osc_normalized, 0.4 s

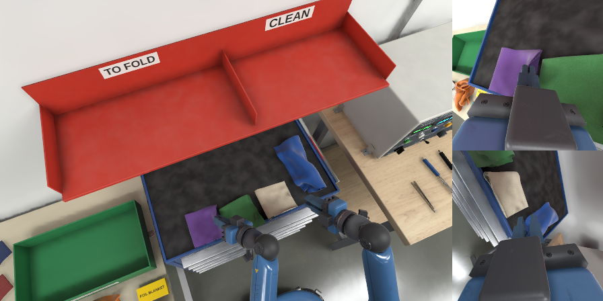R 522 -171 117, 75 24 -62, 66 -17 73, 13. L 593 126 32, 68 44 -59, 9 -85 -52, 2. Base. Camera 390 156 991, 42 -14 -90, -37 -93 -2

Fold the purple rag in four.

[0.000, 0.000, 0.000, 0.000, 0.000, 0.000, 0.73, 0.001, -0.001, -0.003, 0.011, -0.006, 0.000, 0.65, 0.000, 0.000, 0.000]
